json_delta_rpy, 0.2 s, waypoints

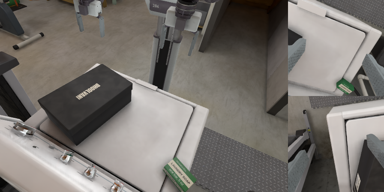R 435 -276 216, 0 0 -100, 0 100 0, 104. L 494 143 278, 0 0 -100, 0 100 0, 102. Camera 1096 209 635, -65 -19 -74, -35 93 7

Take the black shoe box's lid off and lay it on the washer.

{"right": {"position": {"x": 8.1, "y": 0.1, "z": -2.4}, "rotation": {"roll": 0.1, "pitch": 0.0, "yaw": 2.5}}, "left": {"position": {"x": 7.0, "y": -3.7, "z": -5.9}, "rotation": {"roll": -1.3, "pitch": -0.8, "yaw": -4.0}, "grip": 0.72}}
